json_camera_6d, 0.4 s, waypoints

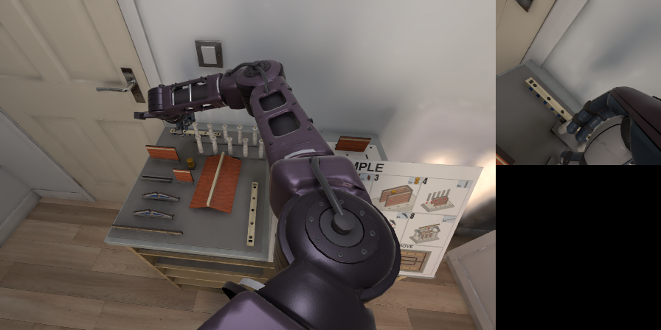R -217 -115 723, 0 63 78, 3 -78 63, 17, tips 12 24 104, 20 55 105, 5 54 105, -8 34 55, -18 33 50. Base. Head -56 50. Camera 612, 0 -64 -77
{"arm": {"position": [-0.217, -0.115, 0.723], "rotation": [-0.999, -0.028, 0.021, 0.035, -0.775, 0.631], "gripper": 0.017, "thumb": [0.012, 0.024, 0.104], "index": [0.020, 0.055, 0.105], "middle": [0.005, 0.054, 0.105], "ring": [-0.008, 0.034, 0.055], "little": [-0.018, 0.033, 0.050]}, "base": [0.000, 0.000, 0.000], "head": [-0.981, 0.877]}

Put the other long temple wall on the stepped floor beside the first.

{"arm": {"position": [-0.303, -0.080, 0.727], "rotation": [-0.994, -0.079, 0.070, 0.106, -0.769, 0.630], "gripper": 0.018, "thumb": [0.012, 0.024, 0.104], "index": [0.020, 0.054, 0.105], "middle": [0.005, 0.054, 0.105], "ring": [-0.008, 0.034, 0.056], "little": [-0.018, 0.033, 0.050]}, "base": [0.000, 0.000, 0.000], "head": [-0.978, 0.876]}
